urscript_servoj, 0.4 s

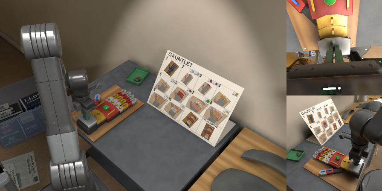R joints -59 30 110 1 40 55, 301 283 77, -1 0 -100, 6 -100 0, 5. Torso joints 446. Base. Camera -113 -556 1057, 49 53 -69, 73 -68 0
servoj([-1.0355, 0.5297, 1.9198, 0.0119, 0.6921, 0.9666])
rq_move(244)
set_torso([0.446])
set_base([0.000, 0.000, 0.0000])

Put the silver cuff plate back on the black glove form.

servoj([-1.0344, 0.5367, 1.9215, 0.0124, 0.6824, 0.9649])
rq_move(255)
set_base([0.000, 0.000, 0.0002])
